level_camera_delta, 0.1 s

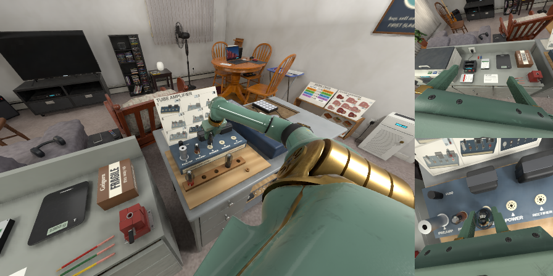R 14 458 565, -17 94 30, 88 1 48, 35. L -503 46 -218, -51 55 66, 86 32 40, 110. Base. Head -50 40. Camera 605, 0 64 77, 100 0 0

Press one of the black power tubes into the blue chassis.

R501504500500500500490 L500500500 B500500500
